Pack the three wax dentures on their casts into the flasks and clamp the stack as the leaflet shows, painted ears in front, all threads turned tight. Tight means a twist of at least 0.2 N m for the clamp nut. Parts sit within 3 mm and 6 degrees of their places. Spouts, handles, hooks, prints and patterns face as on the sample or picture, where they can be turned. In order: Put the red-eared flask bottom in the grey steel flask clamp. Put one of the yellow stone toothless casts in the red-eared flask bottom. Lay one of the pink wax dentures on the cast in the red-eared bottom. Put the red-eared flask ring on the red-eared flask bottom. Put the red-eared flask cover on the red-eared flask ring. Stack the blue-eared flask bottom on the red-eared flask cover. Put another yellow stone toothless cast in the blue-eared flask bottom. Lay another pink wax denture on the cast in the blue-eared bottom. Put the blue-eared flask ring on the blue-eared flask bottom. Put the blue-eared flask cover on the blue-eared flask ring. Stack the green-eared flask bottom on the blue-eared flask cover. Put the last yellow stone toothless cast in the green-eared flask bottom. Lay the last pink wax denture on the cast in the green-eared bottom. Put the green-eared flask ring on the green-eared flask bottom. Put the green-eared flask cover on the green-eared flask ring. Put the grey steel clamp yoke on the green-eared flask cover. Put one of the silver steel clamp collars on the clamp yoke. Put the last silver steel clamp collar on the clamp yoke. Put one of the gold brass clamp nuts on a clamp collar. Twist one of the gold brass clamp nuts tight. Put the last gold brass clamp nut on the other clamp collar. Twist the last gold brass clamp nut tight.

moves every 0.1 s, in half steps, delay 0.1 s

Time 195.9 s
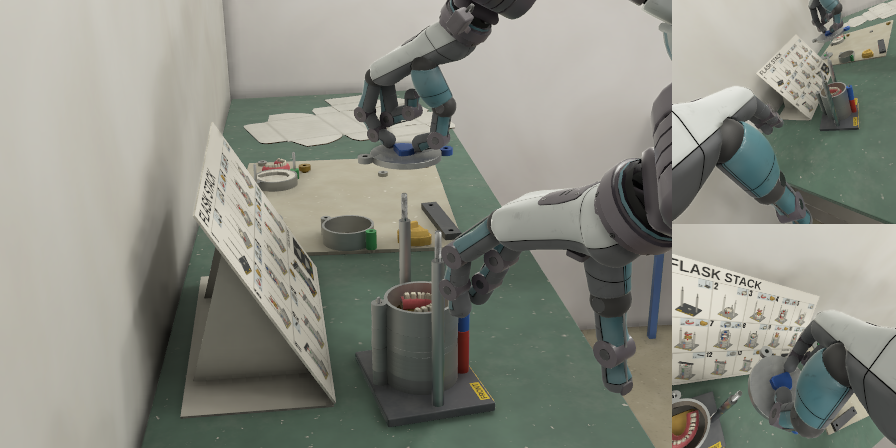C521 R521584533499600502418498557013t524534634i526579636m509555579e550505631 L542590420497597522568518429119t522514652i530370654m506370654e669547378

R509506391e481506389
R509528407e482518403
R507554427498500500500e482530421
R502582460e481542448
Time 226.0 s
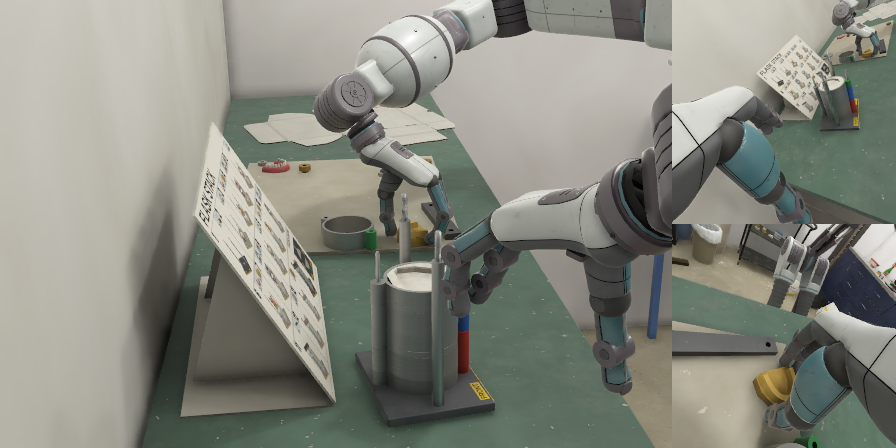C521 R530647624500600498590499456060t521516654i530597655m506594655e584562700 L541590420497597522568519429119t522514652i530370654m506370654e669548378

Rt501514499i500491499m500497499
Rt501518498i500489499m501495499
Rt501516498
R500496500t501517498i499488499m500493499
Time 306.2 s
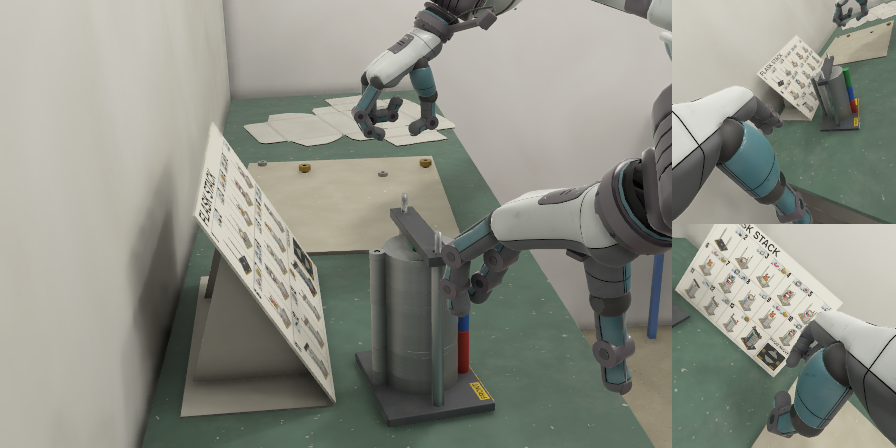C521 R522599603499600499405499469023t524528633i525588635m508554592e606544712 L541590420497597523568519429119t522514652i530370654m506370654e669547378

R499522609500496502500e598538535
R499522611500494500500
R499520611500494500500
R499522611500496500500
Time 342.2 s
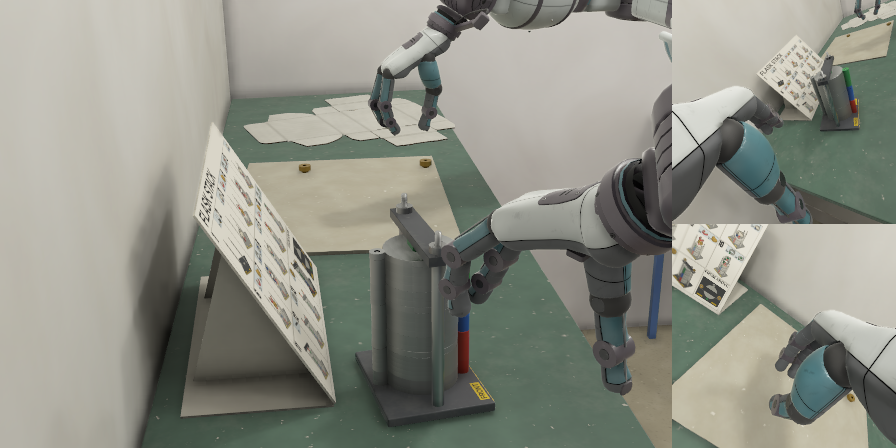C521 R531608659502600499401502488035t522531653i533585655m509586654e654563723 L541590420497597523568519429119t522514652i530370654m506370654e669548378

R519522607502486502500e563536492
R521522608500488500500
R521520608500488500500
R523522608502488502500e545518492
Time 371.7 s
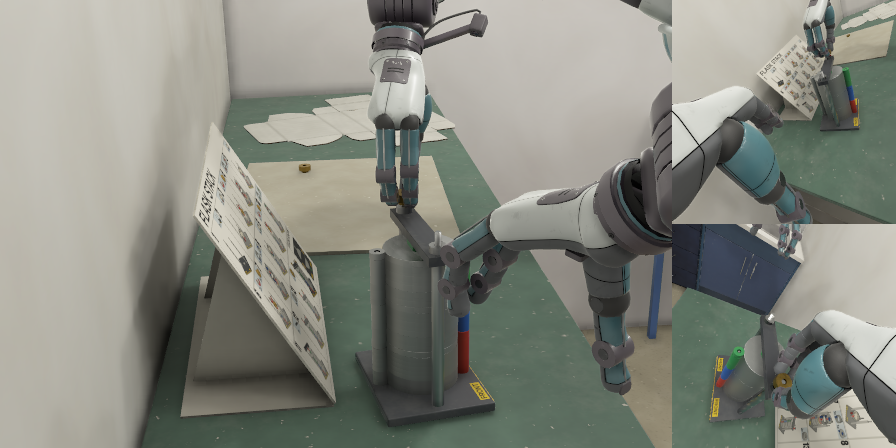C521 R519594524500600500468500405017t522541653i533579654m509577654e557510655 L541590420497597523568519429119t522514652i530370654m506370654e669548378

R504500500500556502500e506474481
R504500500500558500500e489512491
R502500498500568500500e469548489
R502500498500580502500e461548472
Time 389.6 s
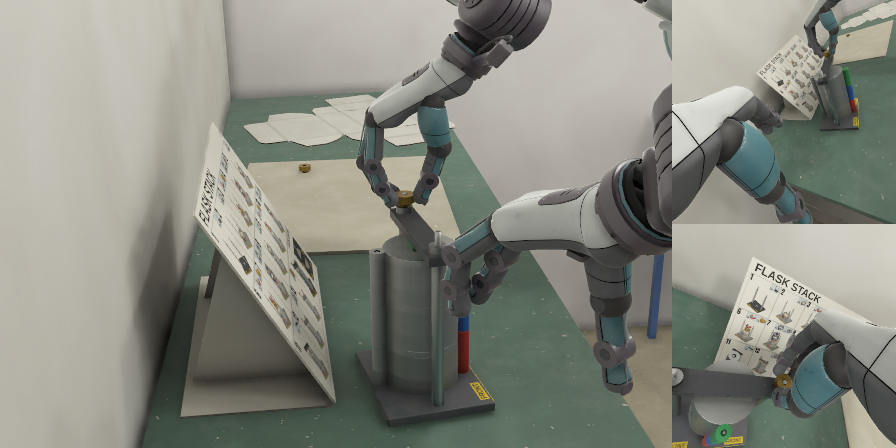C521 R520594523500600499405500530016t521541653i534576654m509577654e550502625 L542590420497597522568519429119t522514652i530370654m506370654e669548378

R498500498504608498500e498486394
R498500500504604500500
R500498498504584500500e496506436
R500500500502562498500
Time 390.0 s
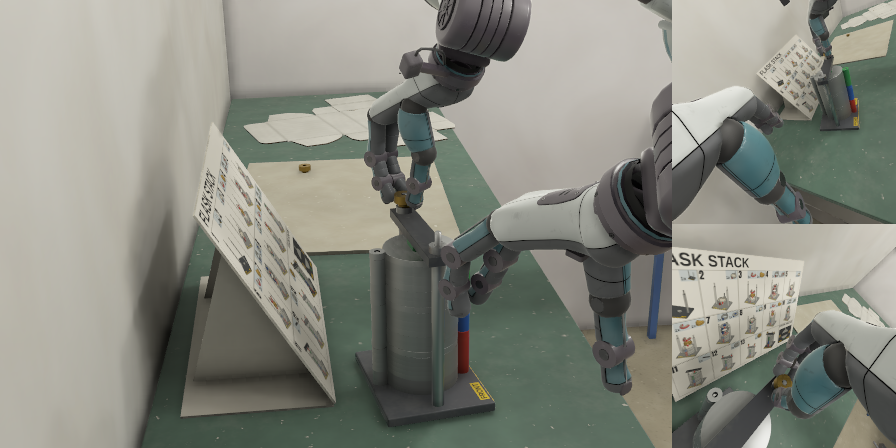C521 R519594523500600499453501588016t521540653i534575654m509577654e548501604 L541590420497597522568519429119t522514652i530370654m506370654e669548378

R500500500500534498500
hold
hold
hold
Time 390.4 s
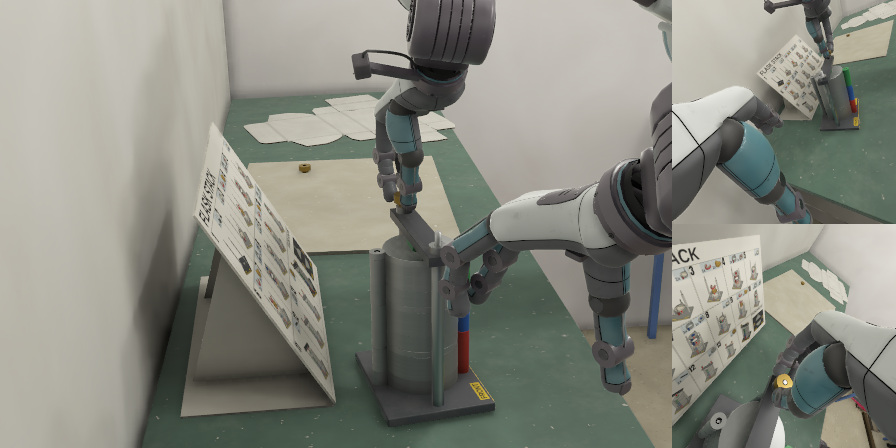C521 R519594523500600499480501598016t521540653i534575654m509577654e547502599 L541590420497597522568519429119t522514652i530370654m506370654e669548378

Rt501511497i499495499m500494498
R502498500500498500500t500504499i500498499m500498499
Rt500499500i500500499m500501500
R500500500500496500500i500501500
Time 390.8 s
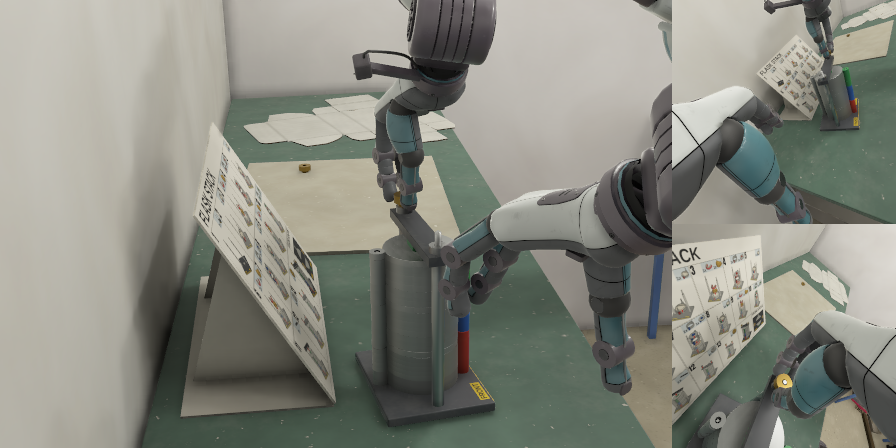C521 R519594523500600499479501598017t521540653i535576654m509578655e547502599 L541590420497597523568519429119t522514652i530370654m506370654e669548378

R500500500500480500500t500499500
R502500500500458500500t500499500i500501500m500501500
R502500502500428500500t500497500i499503500m500503500e510482541
R502500502500406500500t500494500i499507500m500507500
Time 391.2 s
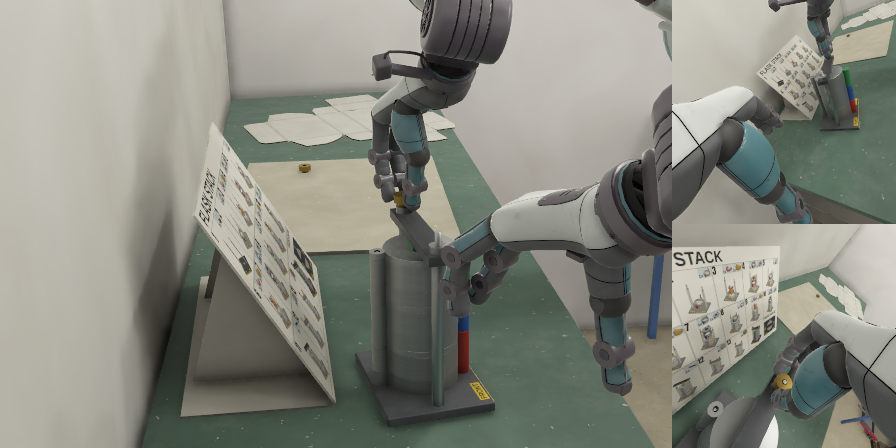C521 R519594523501600499458501591021t521538653i535578655m509580655e548502601 L541590420497597523568519429119t522514652i530370654m506370654e669548378

R502498502500396500500m500506499e512486583
R504500504498394500500i500503500m500503500
R502500504498394500500m500499500e513508613
R503502506498394500500t500499500
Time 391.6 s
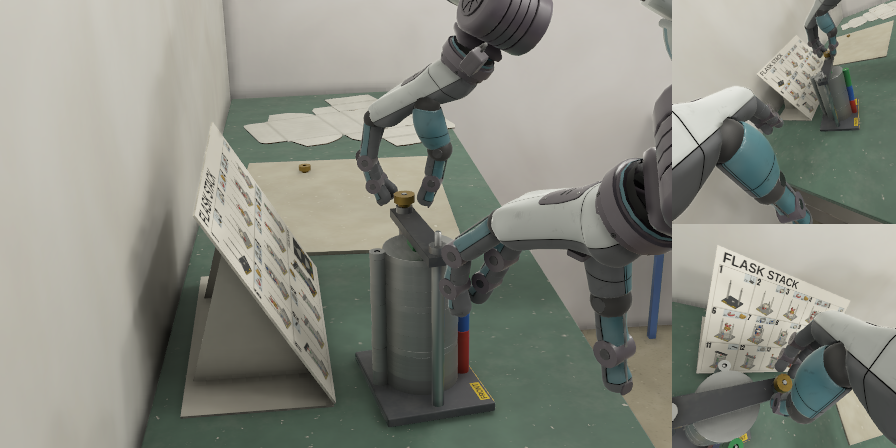C521 R520594523501600501407500538032t521533653i534584655m509586654e550499617 L542590420497597523568519429119t522514652i530370654m506370654e669548378

R500498504498392500500e516532627
R500500504498394498500
R500498504496404498500e518544605
R498502504496416498500e522526578
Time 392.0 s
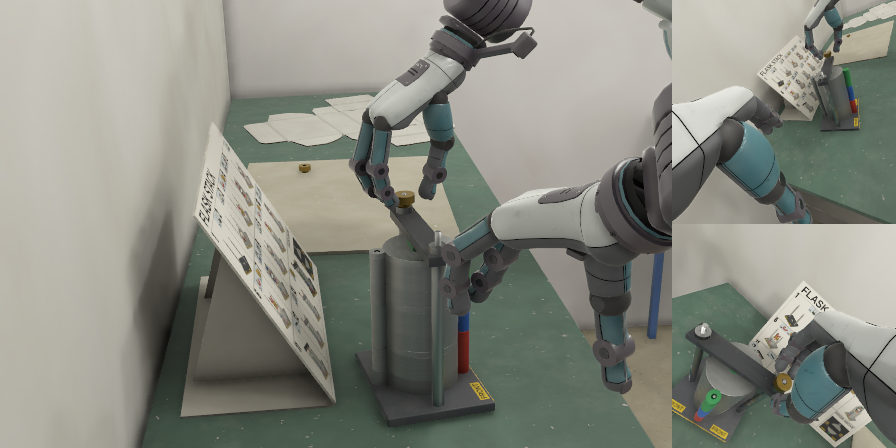C521 R520594524500600502407501462032t521532653i534584655m509584654e553505641 L541590420497597523568519429119t522514652i530370654m506370654e669548378

R496500502496424500500e520516558
R496498500496432498500
R496500500498436498500
R496502502498438498500
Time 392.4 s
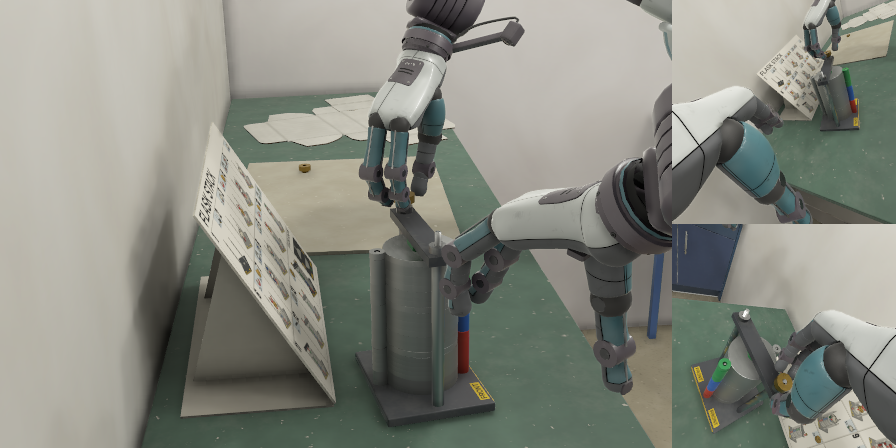C521 R520594524498600501440500420032t521532653i534584655m509584654e556510654 L542590420497597523568519429119t522514652i530370654m506370654e669548378

R496502502498440498500e490546517
R496500500498442496500
R498498498500442496500e478562502
R498502500500438498500
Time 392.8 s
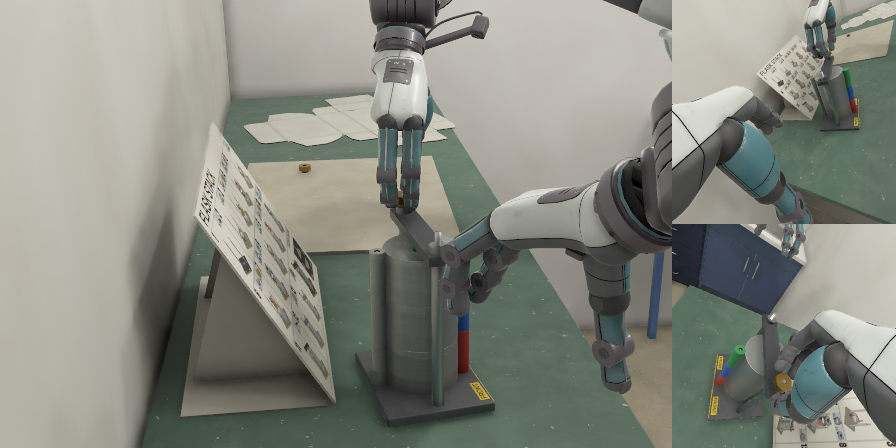C521 R519594525498600500480500402032t521532653i534584655m509584654e554520658 L541590420497597522568519429119t522514652i530370654m506370654e669548378

R496500498500432498500
R496502500500426498500e464572465
R498502498502416498500
R498500498502404498500e456554422
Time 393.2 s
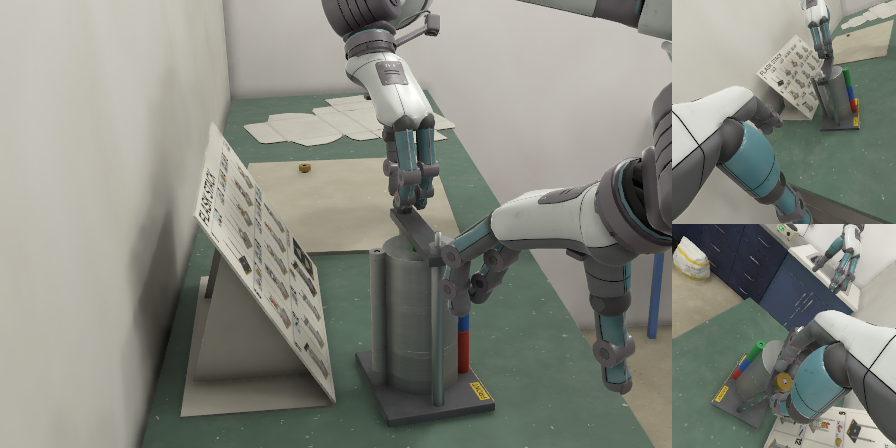C521 R519594525497600499531500405032t521532653i534584655m509584654e548535655 L541590420497597522568519429119t522514652i530370654m506370654e669548378

R498502496502396498500e454542400
R497500494502392498500
R499500494504392498500e464516383
R500502496506392499500e473502384
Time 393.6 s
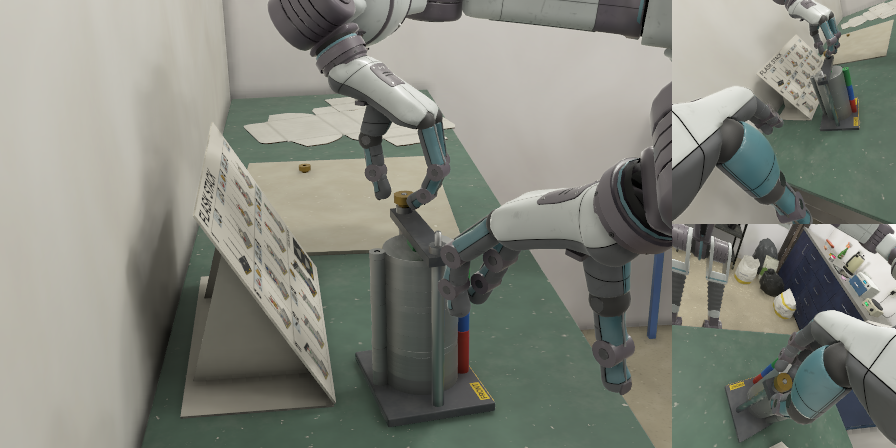C521 R518594525498600497588500453032t521532653i534584655m509584654e539545637 L541590420497597522568518429119t522514652i530370654m506370654e669548378

R500498496504404500500
R502498496504426500500e488488421
R500500498504452500500e497474452
R500498500504478502500
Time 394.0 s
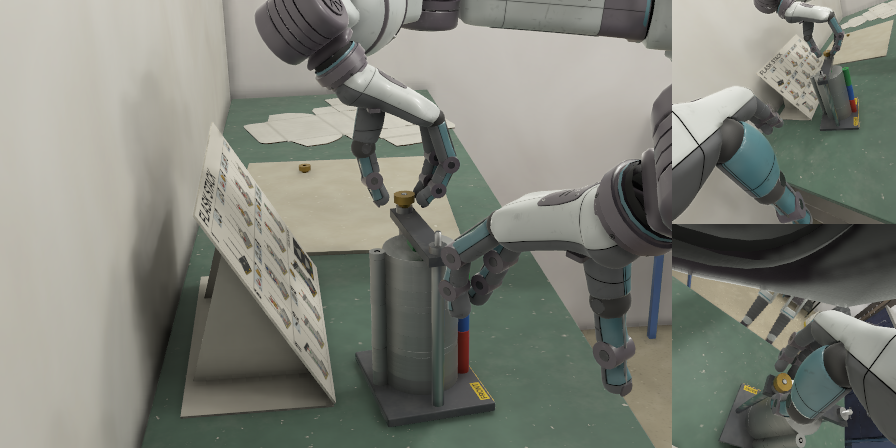C521 R518594524500600497599500514032t521532653i534584655m509584654e535546618 L541590420497597522568519429119t522514652i530370654m506370654e669548378

hold
hold
hold
R500500500500502500500t500503500i500496500m500497500
Rt500504500i500495500m500495500
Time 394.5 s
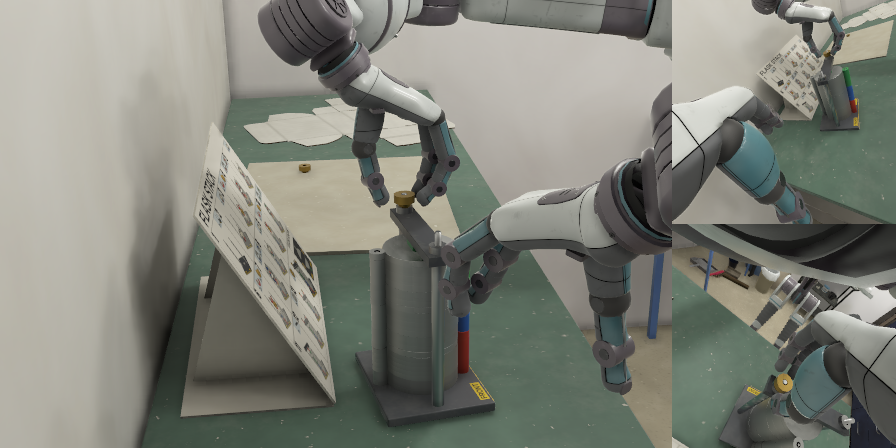C521 R518594524500600499598501519032t521532653i534584655m509584654e535543615 L541590420497597522568519429119t522514652i530370654m506370654e669548378

R500500500500502500500t500504500i500495500m500495500
Rt500504500i500495500m500495500
Rt500503500i500495500m500495500
Rt500503501i499500500m500500499
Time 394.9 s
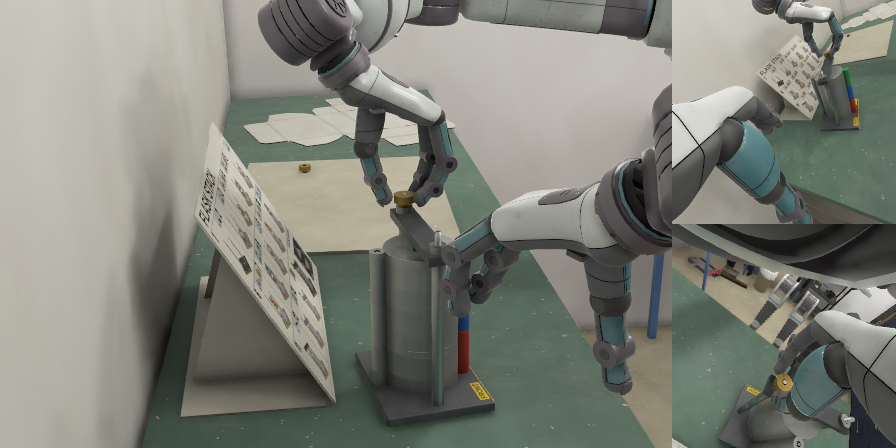C521 R518594524500600499598501518022t521537653i534579655m509579655e535543615 L541590420497597523568519429119t522514652i530370654m506370654e669548378

Rt500504500m500501499
Rt501510497i499492498m500493498
Rt502521492i498485495m499486495
R500500500500504500500t504530487i497480493m499481492
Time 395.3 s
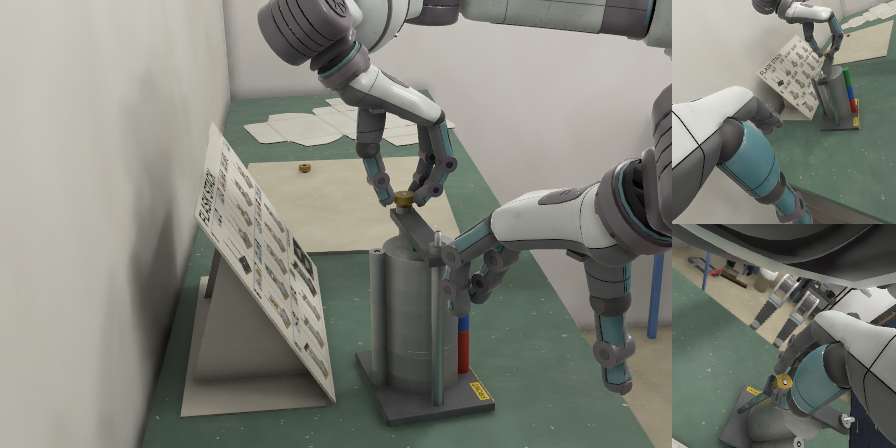C521 R518594524500600499598501518018t521540653i533578655m509579654e535543615 L541590420497597522568519429119t522514652i530370654m506370654e669548378

R500500500500520500500t504529488i497482494m499483493
R500498500500542500500t503529488e506498538
R498498502500572500500
R500500504500594500500e517496589
